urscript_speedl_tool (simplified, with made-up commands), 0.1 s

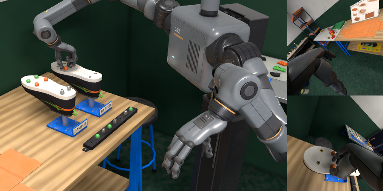R -322 775 1633, -1 100 -1, 76 1 65, 22, tips 17 28 124, 25 66 124, 6 66 124, -13 40 67. L 141 596 751, 0 100 0, 89 0 45, 96, tips 17 13 122, 29 -106 123, 6 -107 125, -18 -107 121. Base. Camera 978, 2 49 87, 100 -5 0

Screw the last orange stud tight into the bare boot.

right: speedl(in_tool([0.002, -0.004, -0.003, 0.01, 0.02, -2.23]), a=5)
right: rq_move(198)
right: set_thumb([0.000, 0.000, 0.000])
right: set_index([0.000, 0.000, 0.000])
right: set_middle([0.000, 0.000, 0.000])
right: set_ring([0.000, 0.000, 0.000])
left: speedl(in_tool([0.000, 0.000, 0.000, 0.00, 0.00, 0.00]), a=5)
left: rq_move(0)
left: set_thumb([0.000, 0.000, 0.000])
left: set_index([0.000, 0.000, 0.000])
left: set_middle([0.000, 0.000, 0.000])
left: set_ring([0.000, 0.000, 0.000])
set_base([0.000, 0.000, 0.00])
